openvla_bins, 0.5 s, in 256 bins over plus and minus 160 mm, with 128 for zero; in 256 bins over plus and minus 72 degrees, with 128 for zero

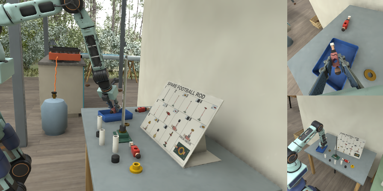R -175 77 1299, 14 65 75, 95 14 -29, 24. Base. Camera 453, 7 -97 -23

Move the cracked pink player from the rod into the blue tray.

126 151 134 128 128 128 74 128 128 128
